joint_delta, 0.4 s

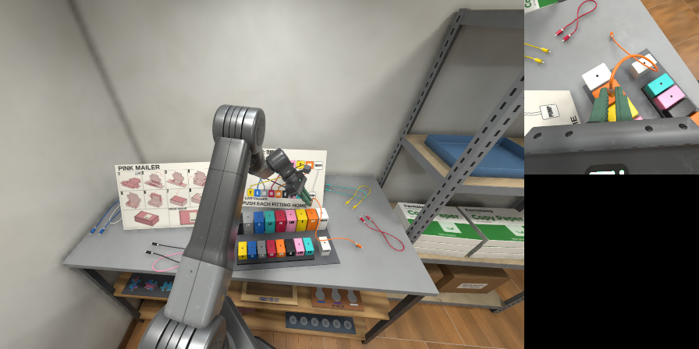R joints 53 59 74 -46 64 125, 256 -578 166, -58 -29 -76, -47 88 2, 10. Torso joints 538. Base. Head -38 39. Camera -101 -56 791, 62 -48 -62, -61 -79 0

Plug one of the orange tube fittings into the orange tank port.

R502500500499500499490 B500500500
